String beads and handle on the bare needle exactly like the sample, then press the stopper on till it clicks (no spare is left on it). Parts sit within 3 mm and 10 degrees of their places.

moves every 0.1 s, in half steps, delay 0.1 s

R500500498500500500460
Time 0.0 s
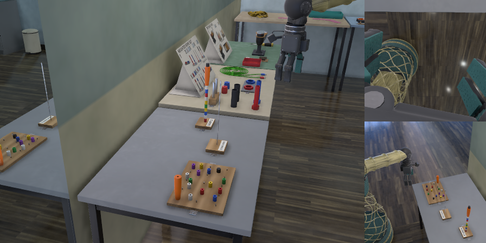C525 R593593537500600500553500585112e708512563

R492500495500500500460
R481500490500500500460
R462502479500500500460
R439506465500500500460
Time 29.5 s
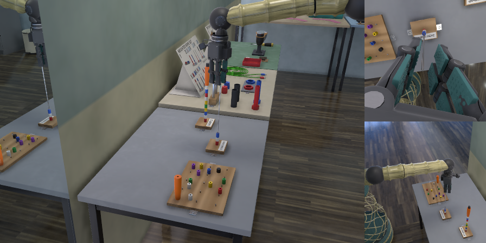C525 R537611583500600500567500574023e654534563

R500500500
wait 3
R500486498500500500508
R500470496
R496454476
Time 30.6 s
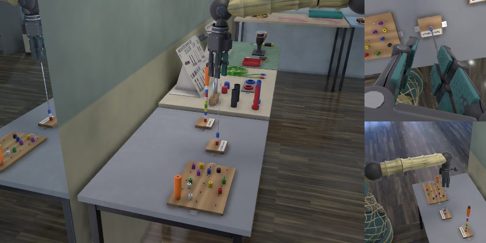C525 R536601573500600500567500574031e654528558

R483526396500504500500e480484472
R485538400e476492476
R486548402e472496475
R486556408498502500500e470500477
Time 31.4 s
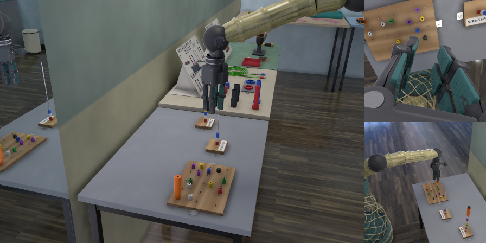C525 R529621531500600500570500571031e643526547

R492586433e458522478
R491590441500502502500e458526480
R492594449500502502500e457532484
R494598457e457538484
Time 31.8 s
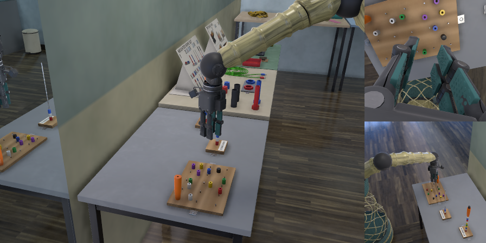C525 R527639517501600501572499570031e633530542

R495598465500502500500e459540486
R496594474500504500500e463542491
R497586484
R499574492
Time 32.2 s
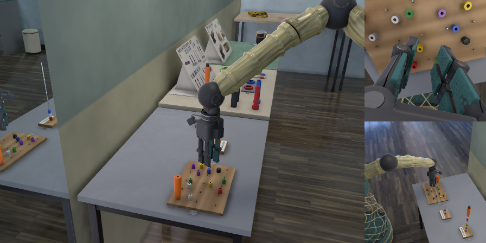C525 R526661509501600501573499568031e624539539

R500562496
R500550498
R500538500e490526505
R500526500e495518506
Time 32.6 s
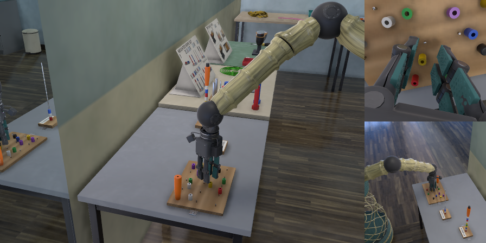C525 R526674508501600500573499568031e618546537

R502516500
hold
hold
R500500500
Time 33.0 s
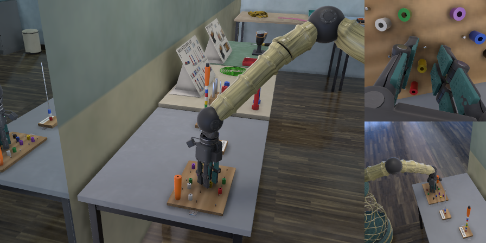C525 R526679508501600500573499568031e617549538

hold
R500500500500500500469
hold
hold
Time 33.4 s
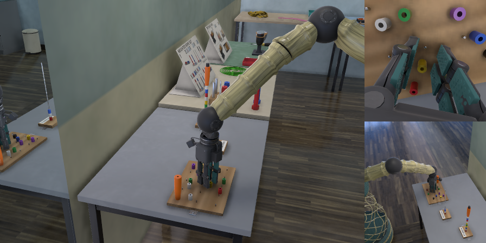C525 R526679508501600500573499568024e617549538

hold
R500496500
R500486500
R500472498
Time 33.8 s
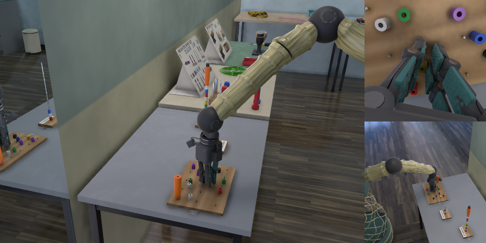C525 R526679508501600500573499568012e617549538

R500446498
R500424502500502500500e526460504
R501406506500504500500e535454509
R503398512500504500500e538452507
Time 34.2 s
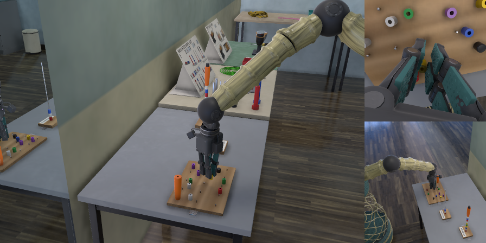C525 R526670508500600500574500568012e621542538

R502396518498506500500e539452507
R504398524498506498500e539456507
R507402533500506498500e539462509
R506404543500506500500e541464512
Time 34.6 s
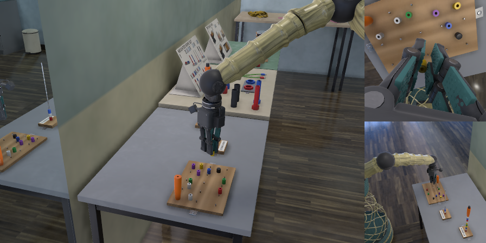C525 R527646512500600500576500564012e630532540

R508406549500506500500e541468512
R509410553500506498500e539472513
R509416561500506498500e537478515
R510422567500508500500e537482517
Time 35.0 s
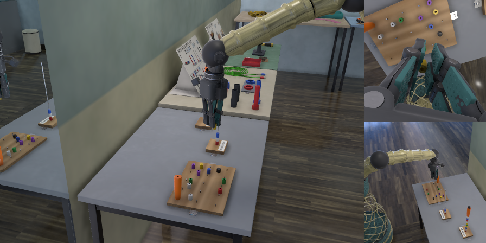C525 R529625522500600500579500561012e639524543

R511428575500506500500e536488519
R513434579500506500500e532490519
R513442585502506500500e528496521
R512450589502506498500e524502522
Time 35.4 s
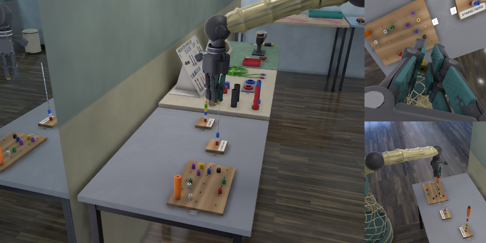C525 R531609539500600499582501557012e647521547

R514460594500506498500
R514468598500506500500
R516480596502506500500
R514486592502506500500e512518523
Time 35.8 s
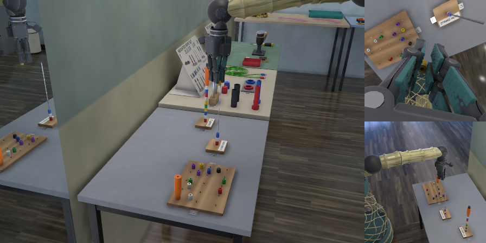C525 R534600559500600499585500553012e653522552

R513492581e508522525
R510498569e504518520
R507502555e503514514
R506504541
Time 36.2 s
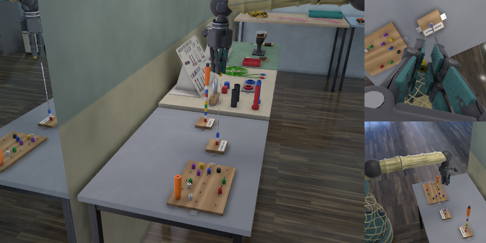C525 R537598577500600499586500551012e655526557

R504502526
R503500516
hold
hold
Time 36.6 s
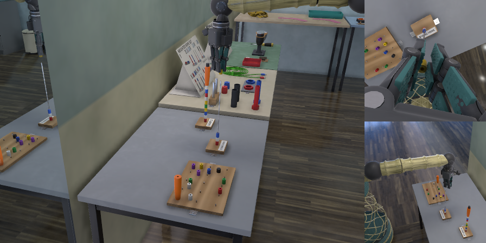C525 R538599584500600500586500551012e655528558

hold
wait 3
R498498498
hold
hold
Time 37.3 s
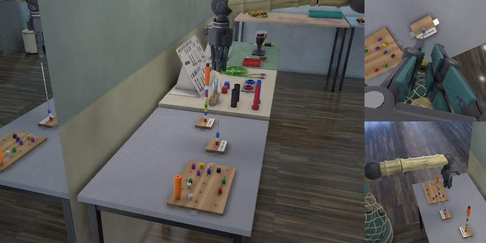C525 R538599584500600500586500551012e655528558

hold
R502510496
R505520494
R502524496
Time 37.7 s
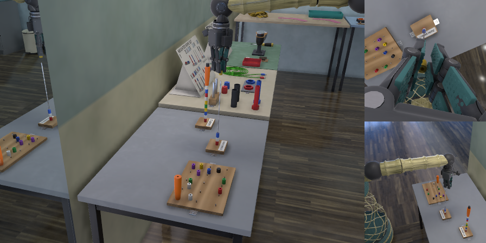C525 R538600584500600500586500551012e655528558

R502524496
R500524498
R500520498
R500522500
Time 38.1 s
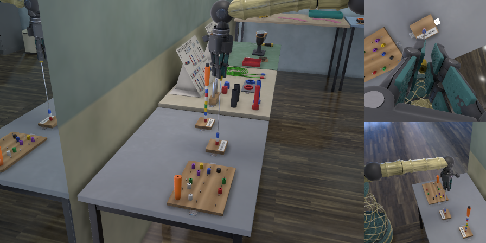C525 R538605583500600500586500551012e655529559

R500526500500502500510e499514508
R500524500
R500518500500500500500
R500508498
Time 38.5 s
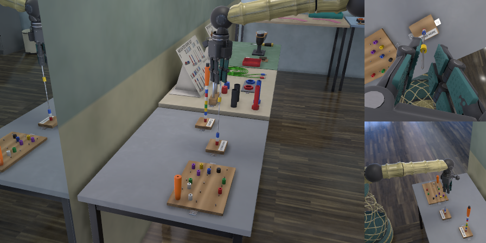C525 R538611584500600500587500550022e655531560

hold
hold
hold
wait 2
R500486498500500500505
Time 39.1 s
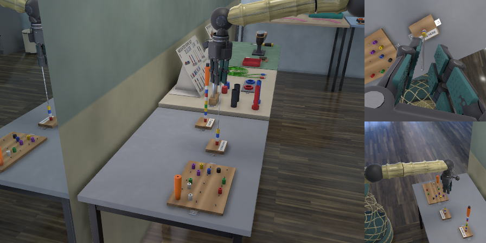C525 R538611583500600500586500550022e655532561

R498470496
R492454479
R482448454
R470466427500504500500e481478470
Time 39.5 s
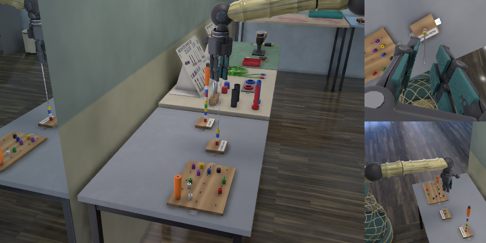C525 R538606582500600500586500550027e654529559

R462492408500506500500e471486469
R459516400500506500500e463490465
R460528402500506500500e461494464
R462538404500506500500e459500466
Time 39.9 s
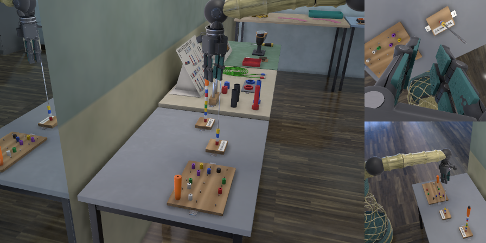C525 R530603564500600500588500547027e648525552

R464546409500506500500e457506466
R465556415500506500500e457510468
R467564419500506500500e456514470
R469570423498508502500
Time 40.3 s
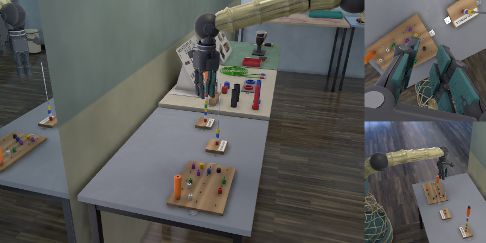C525 R522613544501600501590499543027e639526544

R470574427498508502500
R474580433500506500500
R477586438500506500500e454534476
R479590446500506502500e457538482
